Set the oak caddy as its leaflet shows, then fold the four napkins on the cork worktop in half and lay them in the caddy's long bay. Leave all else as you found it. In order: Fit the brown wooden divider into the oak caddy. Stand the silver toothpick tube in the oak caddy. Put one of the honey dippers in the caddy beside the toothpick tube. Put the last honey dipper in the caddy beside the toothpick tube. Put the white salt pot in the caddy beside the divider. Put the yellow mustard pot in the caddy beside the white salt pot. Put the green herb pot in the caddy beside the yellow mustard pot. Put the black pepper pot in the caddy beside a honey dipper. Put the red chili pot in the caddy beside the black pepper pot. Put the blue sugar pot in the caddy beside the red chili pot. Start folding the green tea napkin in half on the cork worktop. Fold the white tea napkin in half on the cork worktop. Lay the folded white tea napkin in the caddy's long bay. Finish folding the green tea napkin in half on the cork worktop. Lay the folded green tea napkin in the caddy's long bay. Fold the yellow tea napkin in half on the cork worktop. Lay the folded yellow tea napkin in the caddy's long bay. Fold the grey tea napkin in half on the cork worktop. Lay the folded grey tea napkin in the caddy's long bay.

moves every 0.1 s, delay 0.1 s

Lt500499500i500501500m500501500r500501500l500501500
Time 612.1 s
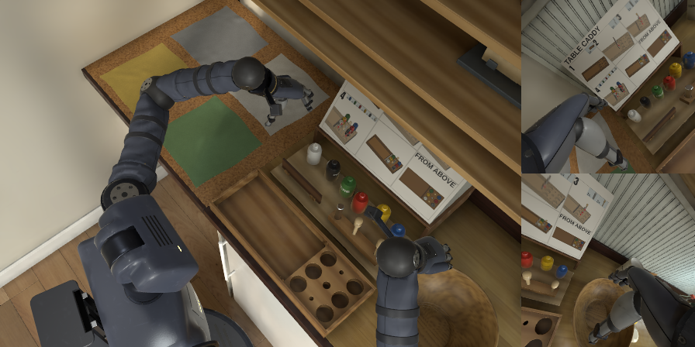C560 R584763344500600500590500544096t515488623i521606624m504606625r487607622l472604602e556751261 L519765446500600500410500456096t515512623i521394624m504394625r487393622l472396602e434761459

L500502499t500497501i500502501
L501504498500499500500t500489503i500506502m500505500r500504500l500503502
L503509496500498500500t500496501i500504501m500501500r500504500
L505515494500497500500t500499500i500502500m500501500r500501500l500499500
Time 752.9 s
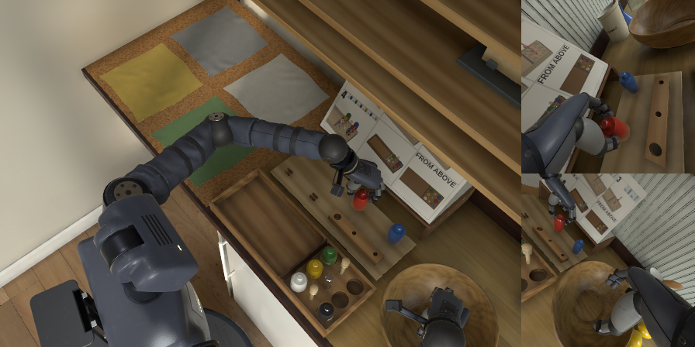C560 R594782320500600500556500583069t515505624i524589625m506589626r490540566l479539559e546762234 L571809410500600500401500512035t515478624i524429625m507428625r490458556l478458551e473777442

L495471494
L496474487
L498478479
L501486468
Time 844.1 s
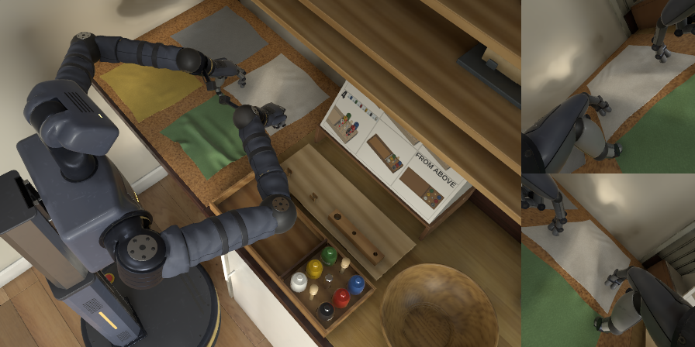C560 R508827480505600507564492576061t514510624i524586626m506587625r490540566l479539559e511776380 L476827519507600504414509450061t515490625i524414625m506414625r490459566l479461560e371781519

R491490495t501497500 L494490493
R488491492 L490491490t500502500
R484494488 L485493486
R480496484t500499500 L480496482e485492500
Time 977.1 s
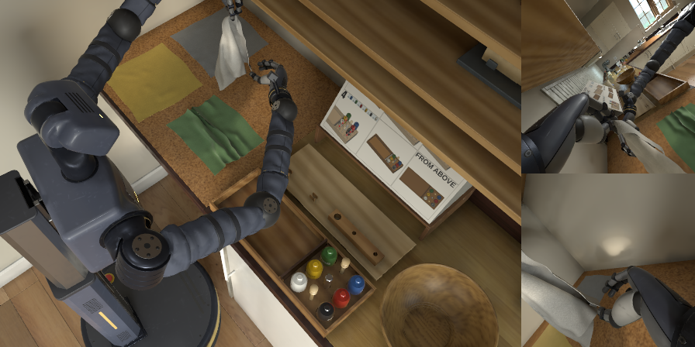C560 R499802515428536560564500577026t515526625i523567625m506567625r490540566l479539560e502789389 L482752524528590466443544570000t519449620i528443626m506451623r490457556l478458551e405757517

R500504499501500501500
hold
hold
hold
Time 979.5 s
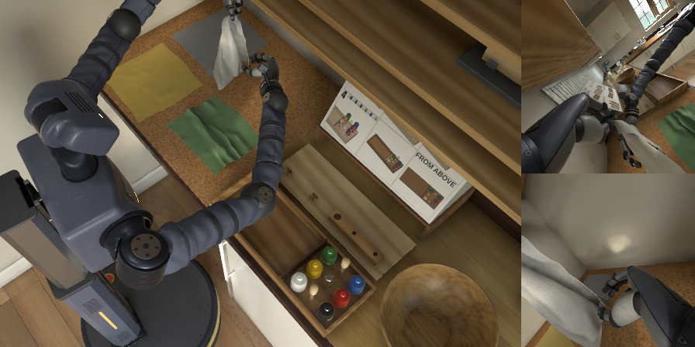C560 R492800521429538559564500577026t515526625i523567625m506567625r490540566l479539560e499786394 L482752524528590466443544570000t519449620i528443626m506451623r490457556l478458551e405757517

R498496502e502492502
Re502493501
hold
R500499500
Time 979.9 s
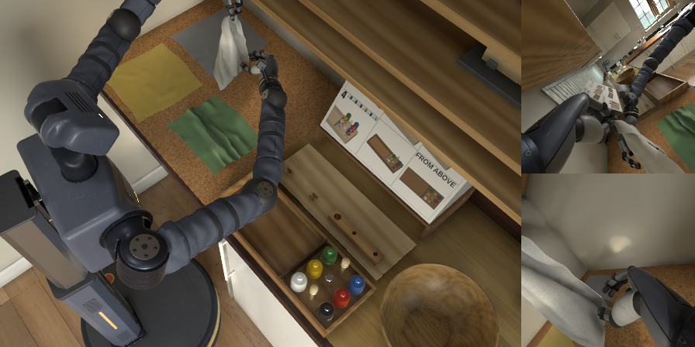C560 R492798522429539559564500577026t515526625i523567625m506567625r490540566l479539560e500782395 L482752524528590466443544570000t519449620i528443626m506451623r490457556l478458551e405757517

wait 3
R500499500t500501500i500499500m500499500
R500498500t500504500i500496500m500496500
R499497500t500505499i500499500m500498500
Rt501510497i500497499m500496498r500500498l500501498
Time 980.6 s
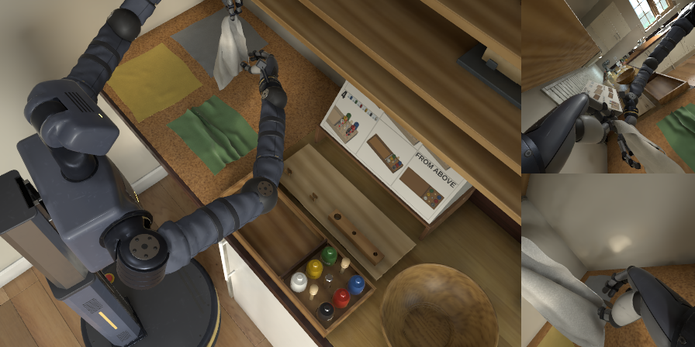C560 R492798522429539559564500577023t515528625i523566625m506566625r490540566l479539560e500782395 L482752524528590466443544570000t519449620i528443626m506451623r490457556l478458551e405757517

R500498500t500505500i500495500m500495500r500501500l500501500
R500498500t500501501i500496501r500500501
R499497500t499499501i500497500r500500501l500500501
R499498500t500503500i500495500m500495500
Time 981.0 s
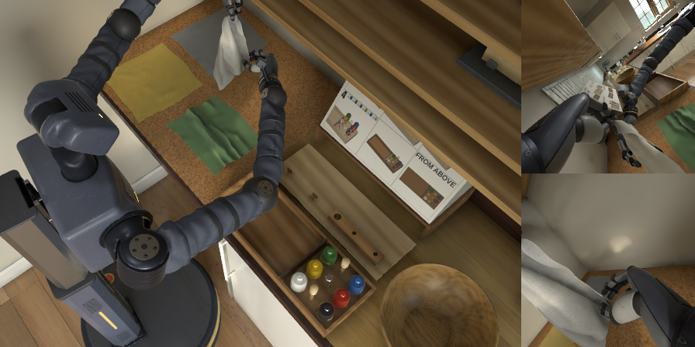C560 R491797522429539559564500577012t515534624i523561626m506560625r490540566l479540559e500781395 L482752524528590466443544570000t519449620i528443626m506451623r490457556l478458551e405757517

Rt500504500i500494500m500495500
Rt500504500m500495500
Rt500504500i500494500m500495500
Rt500504500i500494500m500495500
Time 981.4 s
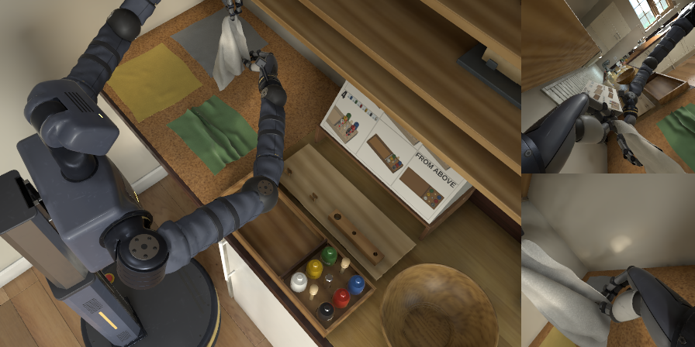C560 R491797522429539559564500577003t515537624i524556626m506555625r490540566l478540560e500781395 L482752524528590466443544570000t519449620i528443626m506451623r490457556l478458551e405757517

Rt500504500i500494499m500495500
Rt500505500i500494498m500494500
Rt500507499
Rt501507498i499497499m500496498
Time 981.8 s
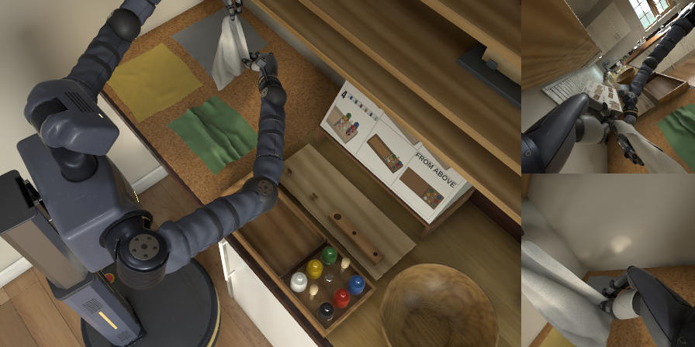C560 R491797522429539559564500577000t515538626i525550625m506551627r490540566l478540560e500781395 L482752524528590466443544570000t519449620i528443626m506451623r490457556l478458551e405757517

Rt501516495i497494498m499493495r500500498l501500498
Rt502523491i496490496m499489493r500500497
Rt503525490i496489495m499488493r500500497l501500497
Rr500500497
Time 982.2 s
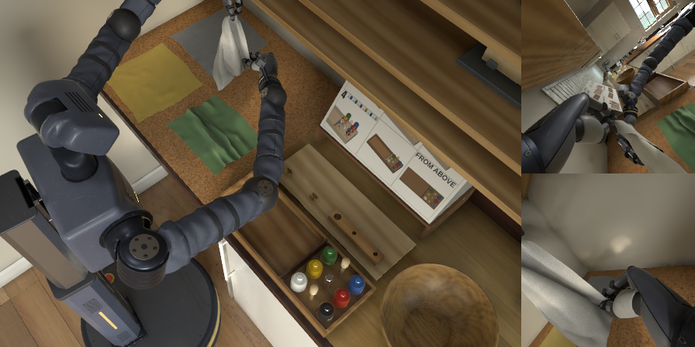C560 R491797522429539559564500577000t515539625i524550626m508550626r490540564l479540558e500781395 L482752524528590466443544570000t519449620i528443626m506451623r490457556l478458551e405757517

Rt502524490i497488495r500500497l500500498
Rr500500497l500500498
Rr500500497l500500498
Ri495490496r500500497l500501498
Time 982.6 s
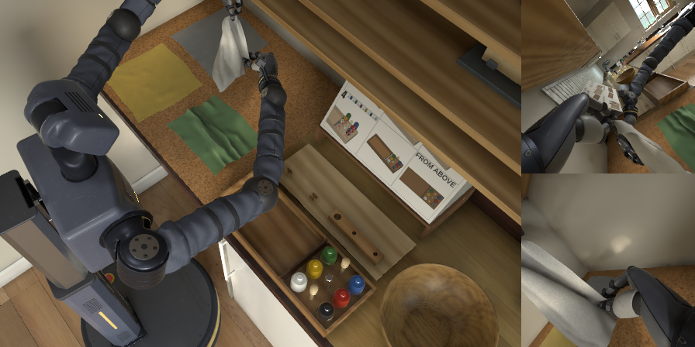C560 R491797522429539559564500577000t515539625i525549625m509550626r490540561l479540555e500781395 L482752524528590466443544570000t519449620i528443626m506451623r490457556l478458551e405757517

Rt502525490l500501498
Ri495489495r500501498l500501498
Rl500501498
Rr500501498
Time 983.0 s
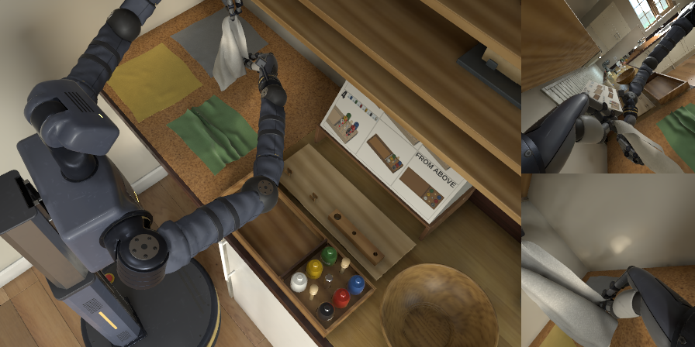C560 R491796522429539559564500577000t515539625i523549625m508550626r490540558l479541553e500781395 L482752524528590466443544570000t519449620i528443626m506451623r490457556l478458551e405757517

Rr499501499l500501499
Rr499501499
Rr499502499
hold
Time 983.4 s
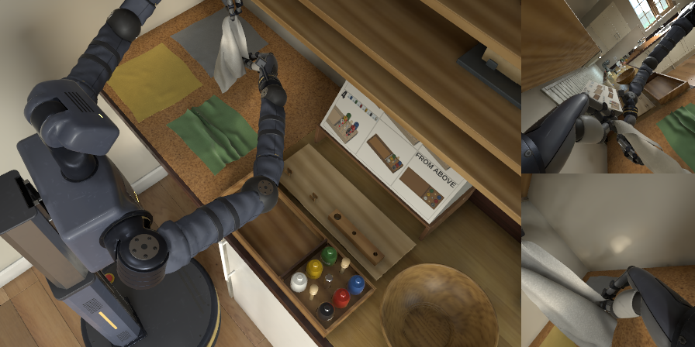C560 R491796522429539559564500577000t515540625i523550626m508550626r490542556l478542551e500781395 L482752524528590466443544570000t519449620i528443626m506451623r490457556l478458551e405757517

hold
hold
hold
hold
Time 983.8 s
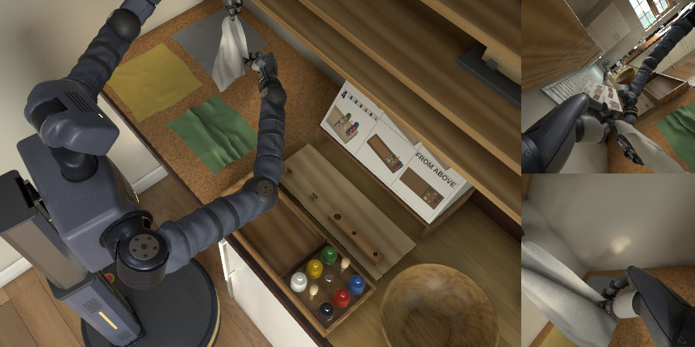C560 R491796522429539559564500577000t515540625i523550626m508550626r490543556l478542551e500781395 L482752524528590466443544570000t519449620i528443626m506451623r490457556l478458551e405757517

hold
hold
hold
hold
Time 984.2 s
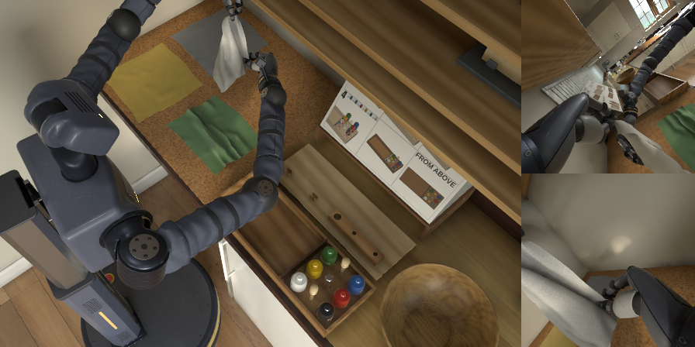C560 R491797522429539559564500577000t515540625i523550626m508550626r490543556l478542551e500781395 L482752524528590466443544570000t519449620i528443626m506451623r490457556l478458551e405757517

hold
hold
hold
hold
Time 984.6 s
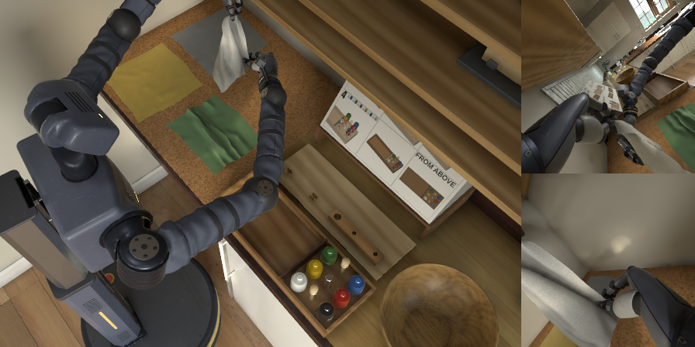C560 R491797522429539559564500577000t515540625i523550626m508550626r490543556l478542551e500781395 L482752524528590466443544570000t519449620i528443626m506451623r490457556l478458551e405757517

hold
hold
hold
hold
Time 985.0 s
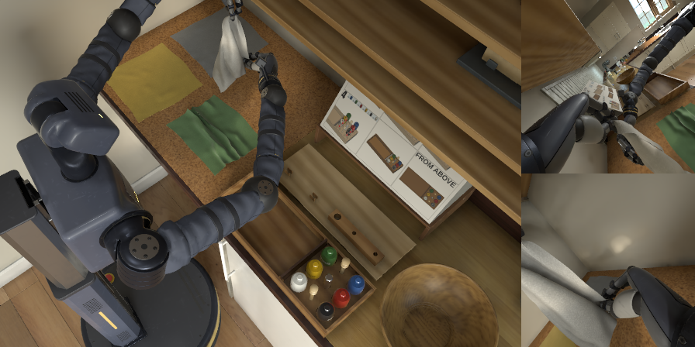C560 R491797522429539559564500577000t515540625i523550626m508550626r490543556l478542551e500781395 L482752524528590466443544570000t519449620i528443626m506451623r490457556l478458551e405757517

hold
hold
hold
hold
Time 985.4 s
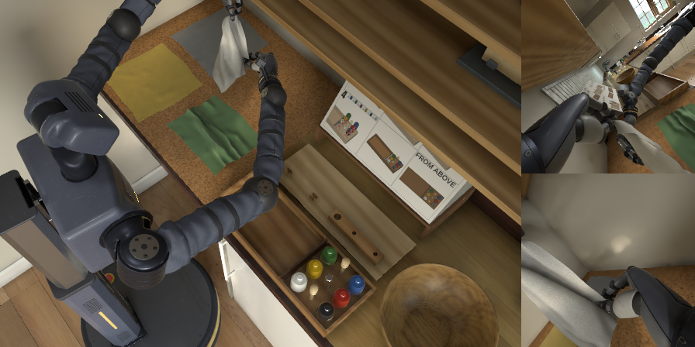C560 R491796522429539559564500577000t515540625i523550626m508550626r490543556l478542551e500781395 L482752524528590466443544570000t519449620i528443626m506451623r490457556l478458551e405757517

hold
hold
hold
hold
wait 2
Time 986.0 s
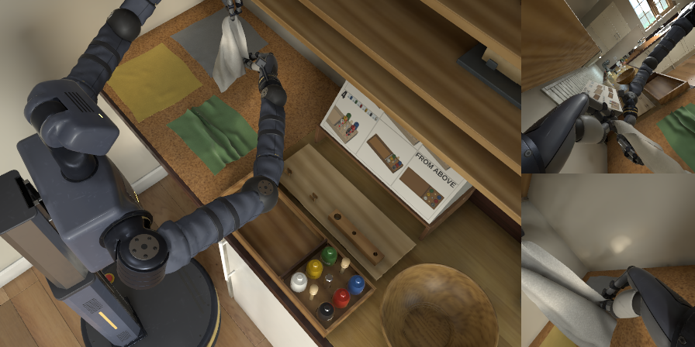C560 R491797522429539559564500577000t515540625i523550626m508550626r490543556l478542551e500781395 L482752524528590466443544570000t519449620i528443626m506451623r490457556l478458551e405757517

hold
hold
hold
hold
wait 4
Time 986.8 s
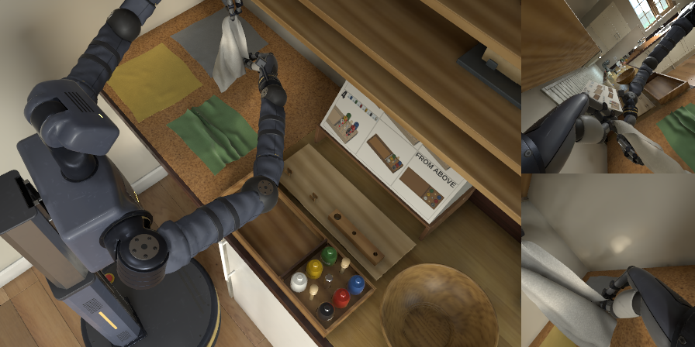C560 R491797522429539559564500577000t515540625i523550626m508550626r490543556l478542551e500781395 L482752524528590466443544570000t519449620i528443626m506451623r490457556l478458551e405757517

hold
hold
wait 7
R501501498499500499500
R502501497 L500500500
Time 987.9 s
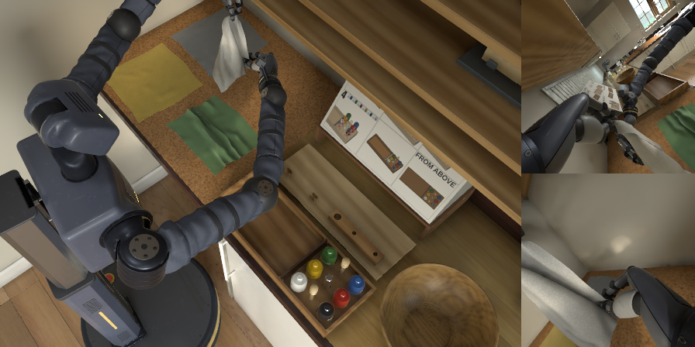C560 R491797522429539559564500577000t515540625i523550626m508550626r490543556l478542551e500781395 L482752524528590466443544570000t519449620i528443626m506451623r490457556l478458551e405757517

R503500495498500498500 L500501500500499500500
R504500494497500496500 L499501500500498500500
R506499492496500495500 L499501500501497500500
R507499490495500494500 L499502500501497501500
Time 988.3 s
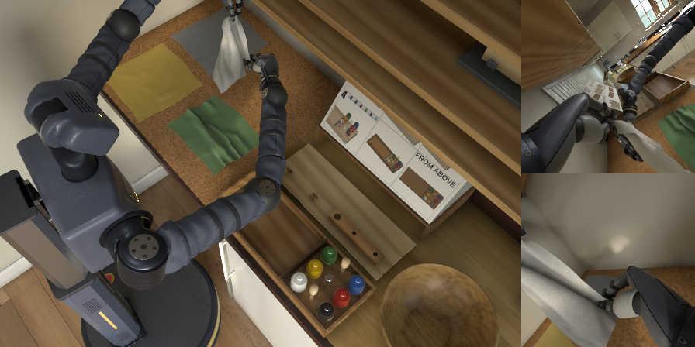C560 R493797520431544558564500577000t515540625i523550626m508550626r490543556l478542551e503777393 L482753525528590467441543568000t519449620i528443626m506451623r490457556l478458551e403758517

R509498488494500493500e510480492 L499503500501497501500
R509498487494500493500e510478492 L500504500501497501500
R509496486493500492500 L500504500500496501500
R510495486492500491500 L499504500500496501500
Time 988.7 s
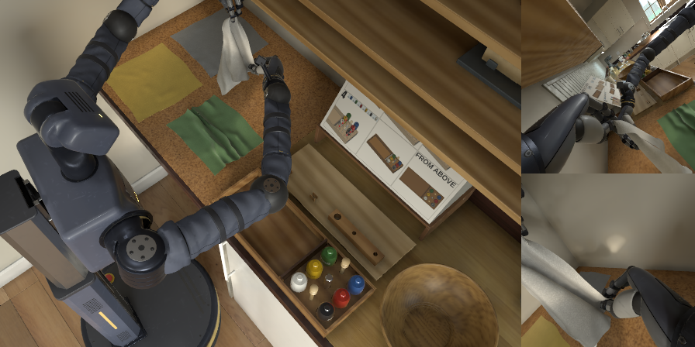C560 R497797515436555554564500577000t515540625i523550626m508550626r490543556l478542551e507768389 L482755525528591470438541566000t519449620i528443626m506451623r490457556l478458551e401760518

R510493485492500490500m497488494 L499504501501495500500
R510492485491499490500 L499505501501495501500
R510490485491499489500 L499505500501495501500
R510489485491500489500 L500505500501495501500
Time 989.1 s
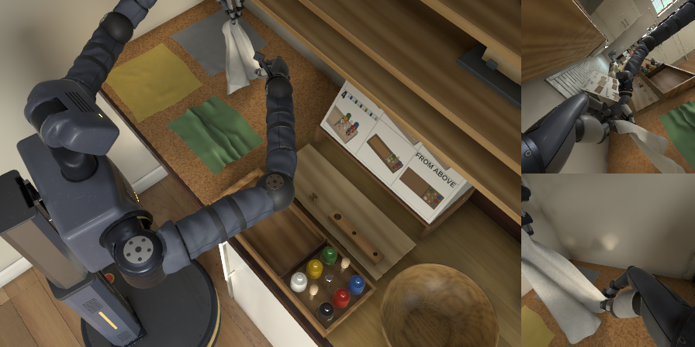C560 R502794508445570546564500577000t515539625i523550626m509550626r490543556l478542551e509758386 L482757525529592473432540562000t519449620i528443626m506451623r490457556l478458551e397763519

R510488485491500489500 L499506501501494501500
R509487487490500489500 L499506501501494502500
R508485488490500489500 L499505501502494502500e488501502
R507484489491500489500 L500505501501495501500
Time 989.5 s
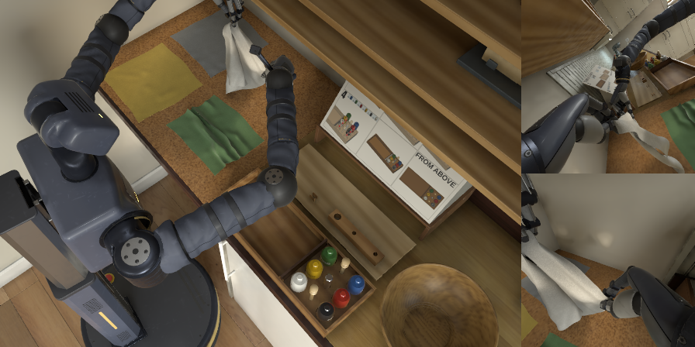C560 R506790502456582537564500577000t515539625i523550626m508550626r490543556l478542551e510750385 L482759526529593476427538557000t519449620i528442626m506451623r490457556l478458551e394764520

R506484489491499489500 L499505500501495501500
R505483490490499489500 L499506500501494501500
R504483492491500489500 L500506501501494501500
R503483494491500489500 L500505501501495501500
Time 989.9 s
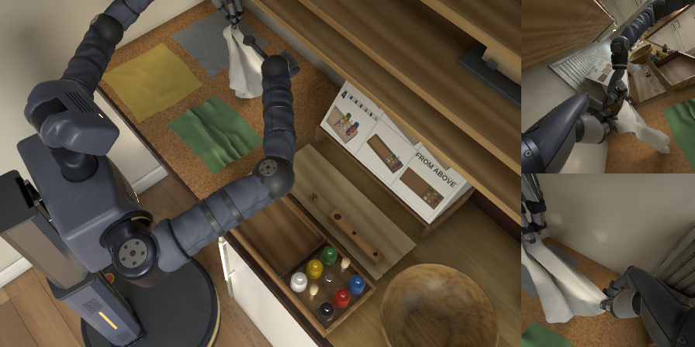C560 R510783497472593523564500577000t515539625i523550626m508550626r490543556l478542551e506738386 L482762526530594481421535551000t519448620i528442626m506451623r490457556l478458551e389766521

R503483495491500490500 L499505501501496502500
R502484495492500491500 L499505501501496502500
R501485496493500491500 L500505500501496501500
R500486497494500492500 L500504500500496501500
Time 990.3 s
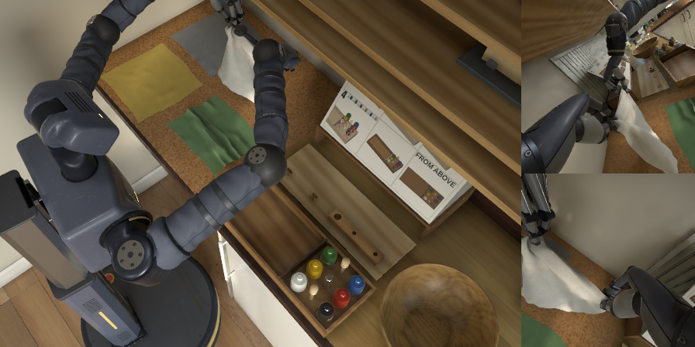C560 R511776494486598511564500577000t515539625i523550626m508550626r490543556l478542551e502731389 L481764527529595484417533546000t519448620i528442626m506451623r490457556l478458551e387766521

R500488498494500493500 L499503501500496501500
R500489499495500494500 L499503501501496501500
R499490499496500495500
R499493499496500496500 L500502500500498500500
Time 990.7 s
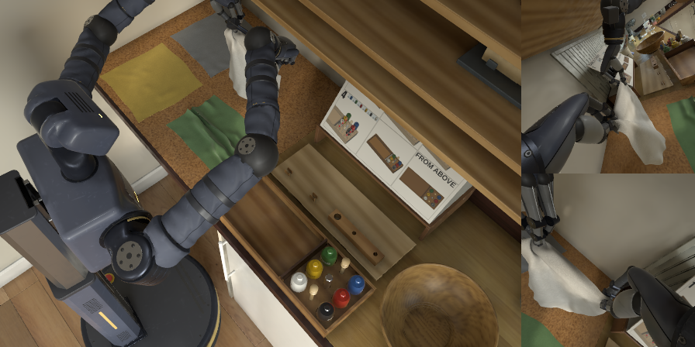C560 R511771494495600504564500577000t515539625i523550626m508550626r490543556l478542551e498728391 L481766527528595486415531542000t519448620i528442626m506451623r490457556l478458551e385767521

R500495500497500497500e496501505
R500497500e500505503
hold
hold
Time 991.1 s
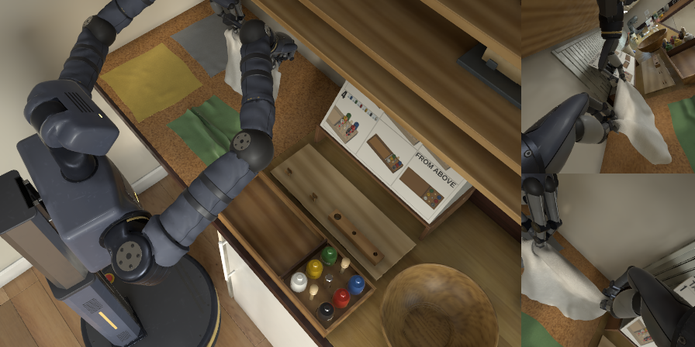C560 R511769493500600500564500577000t515539625i523550626m508550626r490543556l478542551e496728394 L481767527528595487414531540000t519448620i528442626m506451623r490457556l478458551e384767521

hold
R500499499 L499500500
hold
hold
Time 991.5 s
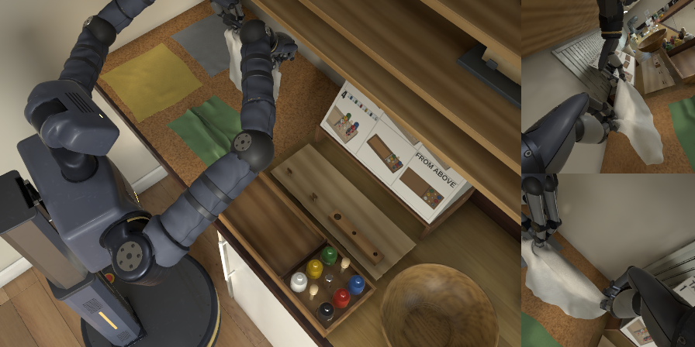C560 R511769493500600500564500577000t515539625i523550626m508550626r490543556l478542551e497727394 L481766527529595487414531540000t519448620i528442626m506451623r490457556l478458551e384767521

hold
hold
hold
hold
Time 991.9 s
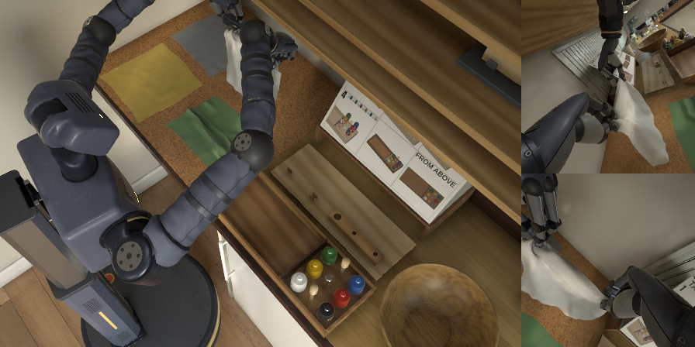C560 R511769493500600500564500577000t515539625i523550626m508550626r490543556l478542551e497727394 L481767527529595487414531540000t519448620i528442626m506451623r490457556l478458551e384767521

hold
hold
hold
hold
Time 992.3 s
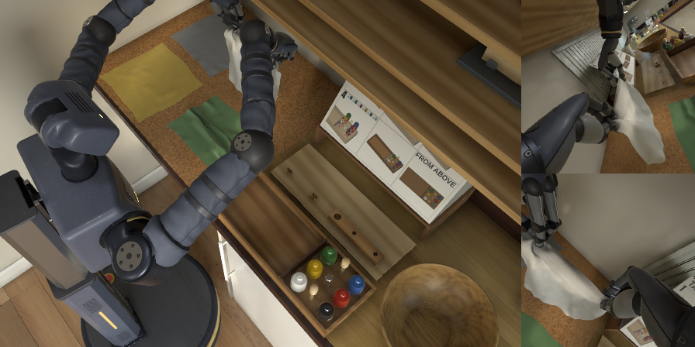C560 R511769493500600500564500577000t515539625i523550626m508550626r490543556l478542551e497727394 L481767527529595487414532540000t519448620i528442626m506451623r490457556l478458551e384767521

hold
hold
hold
hold
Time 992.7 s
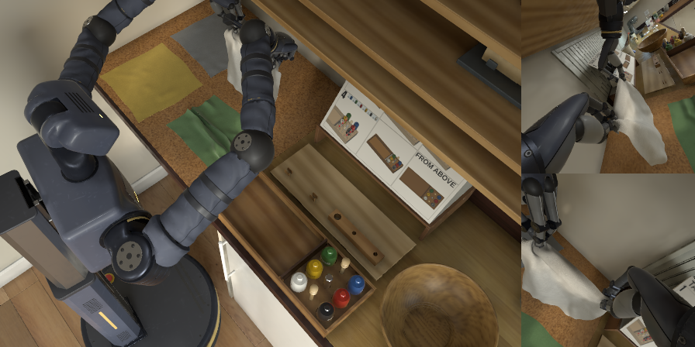C560 R511769493500600500564500577000t515539625i523550626m508550626r490543556l478542551e497727394 L481767527529595487414532540000t519448620i528442626m506451623r490457556l478458551e384767521

hold
hold
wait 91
R501500500500500499500 L501500501500500501500
R503500501e502506501 L503501502
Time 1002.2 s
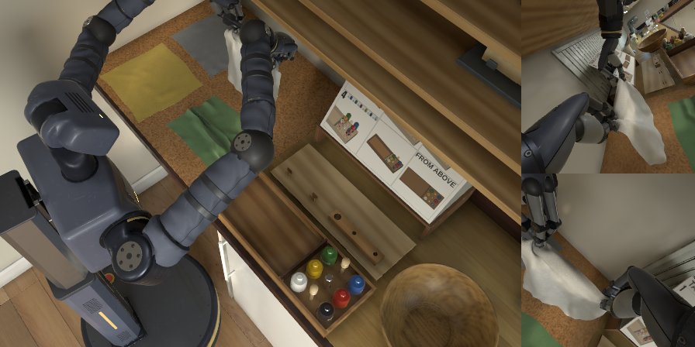C560 R511769493500600500564500577000t515539625i523550626m508550626r490543556l478542551e496727394 L481767527528595487414531540000t519448620i528442626m506451623r490457556l478458551e385767521

R505501502501500499500e504509501 L505503503
R507502502e503508502 L508504504501500501500
R509501503501500499500 L511505505501501501500
R510501503502500499500 L511505507
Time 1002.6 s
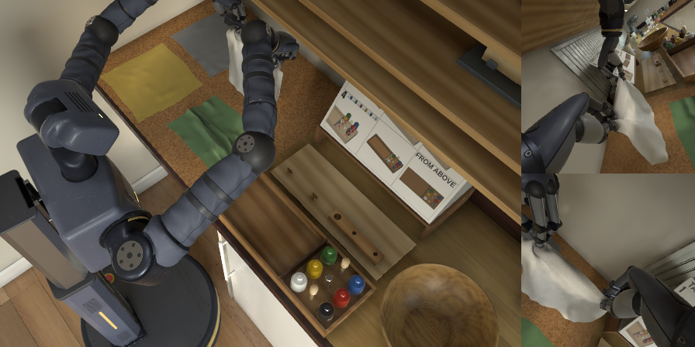C560 R514769494501600501564499577000t515539625i523550626m508550626r490543556l478542551e497731395 L484768528527595487414530540000t519448620i528442626m506451623r490457556l478458551e389767521

R510501503 L511505507501501501500
R510501504501500499500 L512505507
R510500504502500498500 L512506507501501501500
R510501504 L512506507
